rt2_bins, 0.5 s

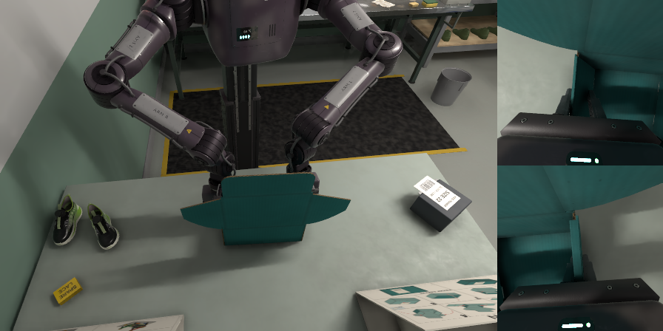R 497 -216 49, 26 -7 -96, -22 -98 1, 10. L 544 -1 77, 29 -5 -96, -22 -98 -1, 29. Base. Camera 974 -272 839, -63 18 -75, 28 96 -1

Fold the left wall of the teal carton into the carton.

0 128 128 128 128 128 127 238 131 141 117 129 128 128 233 128 128 128
